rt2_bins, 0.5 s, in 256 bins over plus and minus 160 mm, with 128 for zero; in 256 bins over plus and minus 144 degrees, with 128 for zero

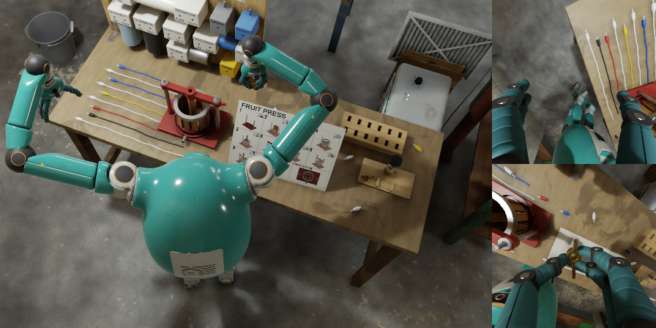R 412 -239 317, 4 -7 -100, 14 -99 7, 8, tips 0 -15 144, 12 13 147, -12 6 145. L 361 469 316, 1 0 -100, 64 -77 1, 126, tips 0 75 145, 12 -74 147, -12 -74 147. Base. Camera -621 -98 1771, 44 -5 -90, -7 -100 3

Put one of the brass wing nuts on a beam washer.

0 117 220 131 128 128 131 255 128 128 128 128 128 128 128 128 128 128 128 128 128 128 128 0 128 128 128 128 128 128 128 128 128 128 128 128
